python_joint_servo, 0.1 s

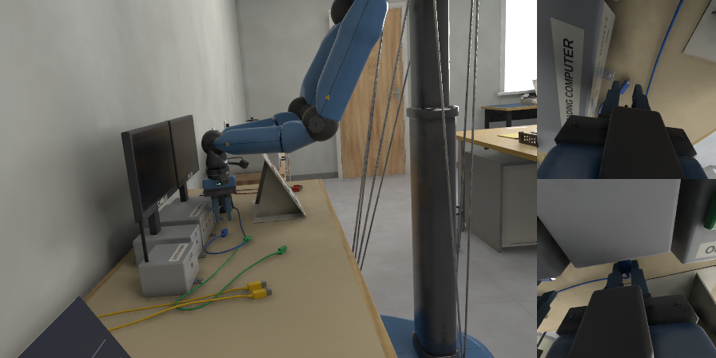R joints -15 25 60 2 -91 15, 535 -88 46, -12 0 -99, 0 -100 0, 19. L joints -17 19 70 0 -90 -65, 527 76 55, -1 0 -100, -99 -14 1, 26. Torso joints 746. Base. Camera 314 1314 411, 5 -98 -20, -100 -4 -9
right.servo_j([-0.260, 0.430, 1.044, 0.029, -1.586, 0.260])
right.gripper.move(0.019)
left.servo_j([-0.300, 0.331, 1.229, 0.005, -1.567, -1.128])
left.gripper.move(0.026)
torso.move(0.746)
base.move(0.000, 0.000, 0.000)

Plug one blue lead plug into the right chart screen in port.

right.servo_j([-0.256, 0.456, 1.004, 0.028, -1.572, 0.256])
right.gripper.move(0.000)
left.servo_j([-0.300, 0.330, 1.230, 0.006, -1.568, -1.127])
